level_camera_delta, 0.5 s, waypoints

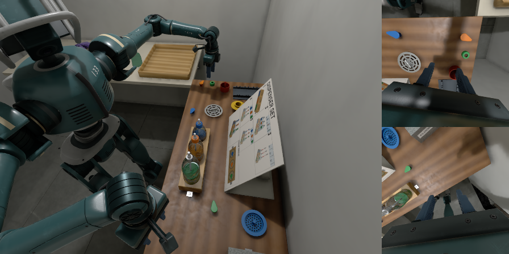R -120 519 125, 1 100 1, -50 1 -87, 52. L 78 627 937, 0 100 -1, 41 1 91, 52. Base. Camera 1624, -4 76 65, 100 5 0

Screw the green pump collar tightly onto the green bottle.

R500500500 L517571579500419500500 B500500500
